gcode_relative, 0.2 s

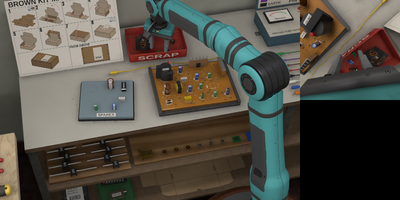R 715 289 878, 0 -1 -100, 48 88 -1, 49. Camera -687 559 2287, 62 -10 -77, -16 -99 1

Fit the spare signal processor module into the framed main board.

G91 G1 X-33.5 Y38.3 Z2.1 A0.2 B0.3 C5.2 S32.2
